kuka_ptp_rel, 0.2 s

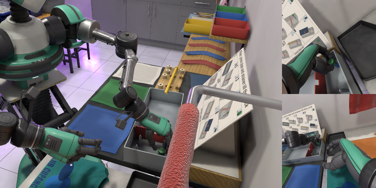R joints 138 46 -147 102 -164 -16 -27, 567 -97 181, -11 78 -62, 99 14 0, 50, tips 15 14 125, 24 79 126, 6 79 125, -10 40 66, -21 39 60. L joints 93 20 -94 72 39 -75 86, 691 105 76, 16 8 -98, -89 -42 -18, 25, tips 15 -26 125, 24 -67 126, 6 -66 125, -10 -43 56, -22 -41 51. Torso joints 225. Base. Camera 969 -353 664, -53 63 -57, 75 66 4

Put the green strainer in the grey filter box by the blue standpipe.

L: PTP_REL {A1 0.50, A2 -0.07, A3 1.20, A4 -0.87, A5 2.03, A6 -0.27, A7 -1.90}
L: GRIP(27.7)
L: SET_ring({ring_x 0.1, ring_y 1.2, ring_z 2.4})
L: SET_little({little_x -0.6, little_y 0.2, little_z 1.6})
